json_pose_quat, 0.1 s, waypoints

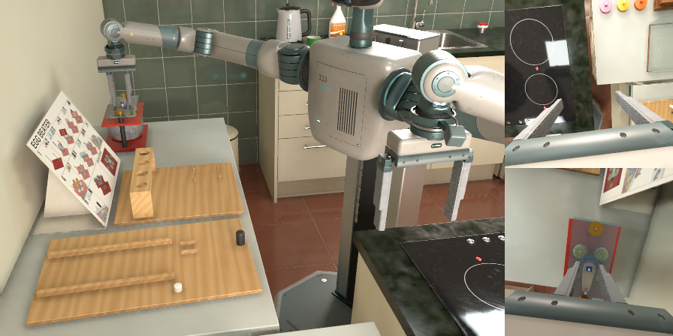R 454 -761 155, 0 -1 -100, 89 -46 0, 44. L 413 473 264, 0 0 -100, 91 -42 0, 128. Base. Camera 1086 889 743, -53 -71 -46, -80 60 -1
{"right": {"position": [0.454, -0.761, 0.155], "rotation": [0.003, 0.856, 0.517, -0.002], "gripper": 0.044}, "left": {"position": [0.413, 0.473, 0.264], "rotation": [0.001, -0.842, -0.539, 0.000], "gripper": 0.128}, "base": [0.000, 0.000, 0.000]}

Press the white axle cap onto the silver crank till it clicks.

{"right": {"position": [0.464, -0.728, 0.184], "rotation": [0.003, 0.857, 0.515, 0.001]}, "left": {"position": [0.413, 0.474, 0.264], "rotation": [-0.001, -0.844, -0.536, 0.002]}}
